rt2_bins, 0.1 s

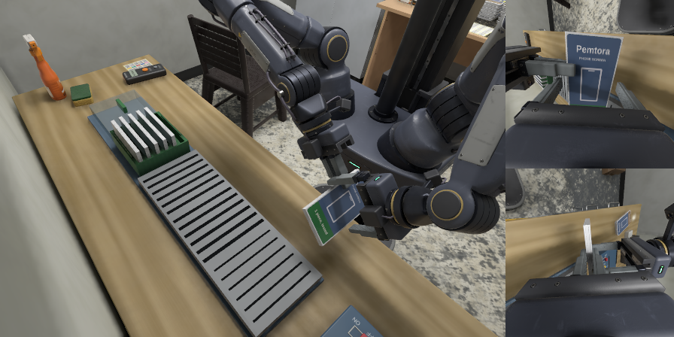R 357 125 966, 0 71 -71, 1 71 71, 10. L 386 163 948, 0 -70 -71, 1 71 -70, 103. Base. Camera 777 316 1449, -45 -52 -73, -77 64 2

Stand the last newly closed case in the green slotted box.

0 129 123 126 127 127 132 240 129 132 132 128 128 128 15 128 128 128
